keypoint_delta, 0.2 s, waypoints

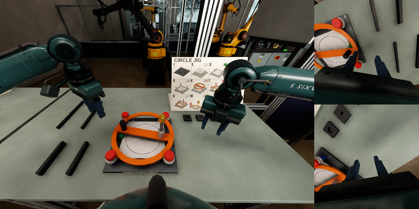R 201 310 252, 0 100 0, 86 0 -51, 43. L -225 259 292, 0 100 0, -85 0 53, 50. Base. Head 0 38. Camera 1264, 0 61 79, 100 0 0

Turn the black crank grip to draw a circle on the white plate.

R500500500 L475496500495499494503499508 B500500500
